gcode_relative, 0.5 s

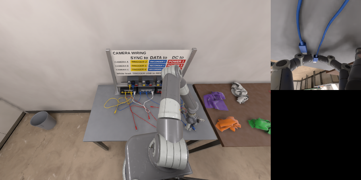R 257 -436 10, -36 -26 -90, 44 -89 9, 15, tips 0 -22 157, 30 124 158, 0 17 157, -30 124 158. Base. Camera 15 146 988, 61 -9 -79, -14 -99 0

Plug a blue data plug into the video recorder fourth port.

G91 G1 X0.4 Y0.7 Z0.1 A0.0 B0.0 C0.0 S20.2
M100 (thumb) 0.0 3.0 -0.1
M100 (middle) 0.0 -2.9 -0.5
